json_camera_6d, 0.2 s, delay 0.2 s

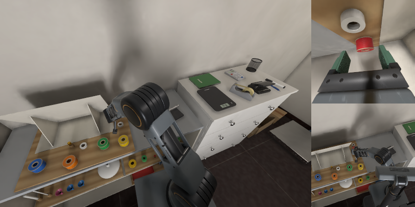R -240 66 773, -14 7 99, -98 15 -15, 76. Base. Camera 658, 0 -71 -71
{"arm": {"position": [-0.240, 0.066, 0.773], "rotation": [0.153, 0.987, -0.045, -0.978, 0.145, -0.152], "gripper": 0.076}, "base": [0.000, 0.000, 0.000]}

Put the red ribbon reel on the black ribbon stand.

{"arm": {"position": [-0.245, 0.064, 0.810], "rotation": [0.184, 0.982, -0.040, -0.968, 0.173, -0.182], "gripper": 0.076}, "base": [0.000, 0.000, 0.000]}
